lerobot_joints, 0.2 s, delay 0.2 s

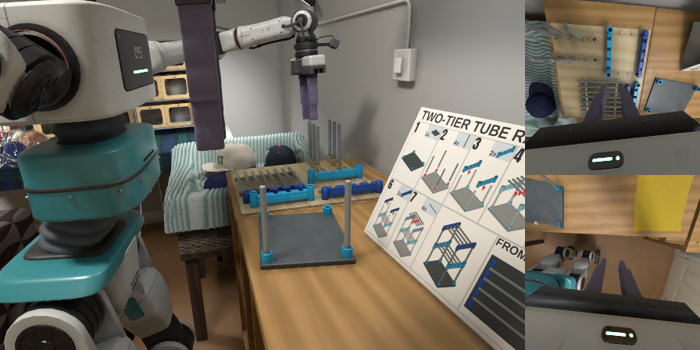R joints 143 80 -107 120 -63 115 -135, 300 -365 338, 0 0 -100, 1 -100 0, 30. L joints 99 55 -90 81 -84 96 -136, 525 354 223, 3 -5 -100, 30 -95 6, 30. Torso joints 381. Base. Camera 333 -706 406, 4 95 -32, 100 -6 -6
{"right_j1.pos": 143.2, "right_j2.pos": 79.7, "right_j3.pos": -107.1, "right_j4.pos": 120.4, "right_j5.pos": -62.9, "right_j6.pos": 115.1, "right_j7.pos": -134.9, "right_grip.pos": 23, "left_j1.pos": 99.4, "left_j2.pos": 54.5, "left_j3.pos": -90.2, "left_j4.pos": 80.6, "left_j5.pos": -83.8, "left_j6.pos": 95.6, "left_j7.pos": -136.0, "left_grip.pos": 23, "t1.pos": 380.5, "forward.pos": 0.0, "left.pos": 0.0, "turn_left.pos": 0.0}

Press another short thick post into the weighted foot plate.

{"right_j1.pos": 143.2, "right_j2.pos": 79.7, "right_j3.pos": -107.1, "right_j4.pos": 120.4, "right_j5.pos": -62.8, "right_j6.pos": 115.2, "right_j7.pos": -134.9, "right_grip.pos": 23, "left_j1.pos": 98.2, "left_j2.pos": 50.9, "left_j3.pos": -91.3, "left_j4.pos": 59.3, "left_j5.pos": -87.7, "left_j6.pos": 96.4, "left_j7.pos": -139.6, "left_grip.pos": 23, "t1.pos": 380.5, "forward.pos": 0.0, "left.pos": 0.0, "turn_left.pos": 0.0}
